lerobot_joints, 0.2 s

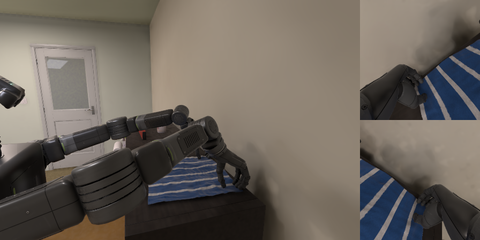R joints 113 14 -106 55 -94 66 -133, 676 -106 15, 1 0 -100, 100 -7 1, 27, tips 15 26 124, 21 68 125, 4 68 125, -12 69 122, -28 71 109. L joints 103 17 -85 49 75 -70 30, 694 130 15, 1 0 -100, -100 7 -1, 28, tips 15 -25 124, 21 -68 125, 4 -69 125, -12 -69 122, -28 -71 109. Torso joints 313. Camera 345 -585 346, 30 93 -20, 95 -31 0
{"right_j1.pos": 112.6, "right_j2.pos": 14.5, "right_j3.pos": -106.0, "right_j4.pos": 55.0, "right_j5.pos": -93.9, "right_j6.pos": 66.4, "right_j7.pos": -132.6, "right_grip.pos": 29, "right_thumb_x.pos": 14.9, "right_thumb_y.pos": 25.7, "right_thumb_z.pos": 124.0, "right_index_x.pos": 20.9, "right_index_y.pos": 68.1, "right_index_z.pos": 124.9, "right_middle_x.pos": 4.1, "right_middle_y.pos": 68.3, "right_middle_z.pos": 125.1, "right_ring_x.pos": -12.4, "right_ring_y.pos": 68.8, "right_ring_z.pos": 121.7, "right_little_x.pos": -27.6, "right_little_y.pos": 70.9, "right_little_z.pos": 109.2, "left_j1.pos": 103.0, "left_j2.pos": 16.6, "left_j3.pos": -85.1, "left_j4.pos": 49.1, "left_j5.pos": 74.6, "left_j6.pos": -70.4, "left_j7.pos": 30.3, "left_grip.pos": 29, "left_thumb_x.pos": 14.7, "left_thumb_y.pos": -25.4, "left_thumb_z.pos": 124.3, "left_index_x.pos": 20.9, "left_index_y.pos": -68.1, "left_index_z.pos": 125.4, "left_middle_x.pos": 4.1, "left_middle_y.pos": -69.0, "left_middle_z.pos": 124.7, "left_ring_x.pos": -12.4, "left_ring_y.pos": -68.7, "left_ring_z.pos": 121.7, "left_little_x.pos": -27.6, "left_little_y.pos": -71.0, "left_little_z.pos": 109.2, "t1.pos": 313.3}

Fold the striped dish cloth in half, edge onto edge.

{"right_j1.pos": 112.3, "right_j2.pos": 14.3, "right_j3.pos": -106.1, "right_j4.pos": 54.9, "right_j5.pos": -93.9, "right_j6.pos": 66.4, "right_j7.pos": -132.7, "right_grip.pos": 27, "right_thumb_x.pos": 14.9, "right_thumb_y.pos": 26.7, "right_thumb_z.pos": 124.0, "right_index_x.pos": 20.9, "right_index_y.pos": 67.6, "right_index_z.pos": 124.5, "right_middle_x.pos": 4.1, "right_middle_y.pos": 66.3, "right_middle_z.pos": 125.0, "right_ring_x.pos": -12.4, "right_ring_y.pos": 65.8, "right_ring_z.pos": 121.7, "right_little_x.pos": -27.6, "right_little_y.pos": 67.9, "right_little_z.pos": 109.2, "left_j1.pos": 102.8, "left_j2.pos": 16.4, "left_j3.pos": -85.1, "left_j4.pos": 48.8, "left_j5.pos": 74.7, "left_j6.pos": -70.5, "left_j7.pos": 30.1, "left_grip.pos": 25, "left_thumb_x.pos": 14.7, "left_thumb_y.pos": -28.3, "left_thumb_z.pos": 124.3, "left_index_x.pos": 20.9, "left_index_y.pos": -65.1, "left_index_z.pos": 125.4, "left_middle_x.pos": 4.1, "left_middle_y.pos": -67.0, "left_middle_z.pos": 124.9, "left_ring_x.pos": -12.5, "left_ring_y.pos": -65.7, "left_ring_z.pos": 121.7, "left_little_x.pos": -27.6, "left_little_y.pos": -68.0, "left_little_z.pos": 109.1, "t1.pos": 312.9}
